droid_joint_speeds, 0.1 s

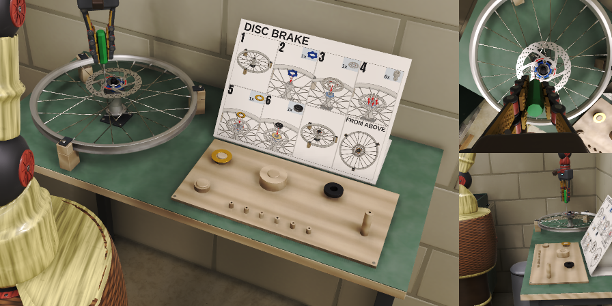R joints 0 22 27 79 0 52 -19, 667 5 199, 0 0 -100, 33 -94 0, 21. Torso joints 251. Base. Camera -619 -385 969, 78 4 -63, 9 -99 4

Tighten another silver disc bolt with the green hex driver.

[-0.01, 0.05, -0.02, -0.05, -0.01, 0.05, -2.24, 0.91, 0.000, 0.000, 0.000, 0.00]
